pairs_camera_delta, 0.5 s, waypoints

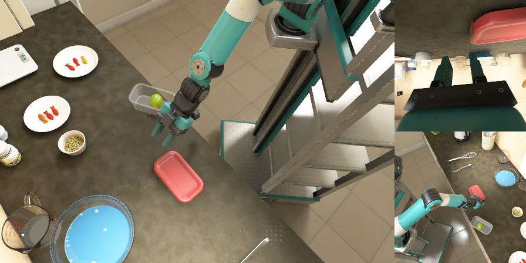R -110 17 782, -56 75 37, 73 65 -21, 36. Camera 1696, 8 -48 -87

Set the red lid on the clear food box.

position x=+10 y=+37 z=-17 rotation rx=-4.9 ry=-0.6 rz=+6.5
